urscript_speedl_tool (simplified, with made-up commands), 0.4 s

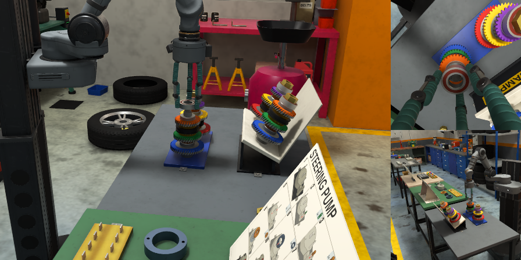R -14 424 1277, 0 100 0, 11 0 99, 55. Base. Camera 583, 1 38 93, 100 -2 0

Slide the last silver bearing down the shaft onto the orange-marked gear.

speedl(in_tool([-0.001, 0.001, 0.047, 0.00, 0.01, 0.00]), a=5)
rq_move(108)
set_base([0.000, 0.000, 0.000])
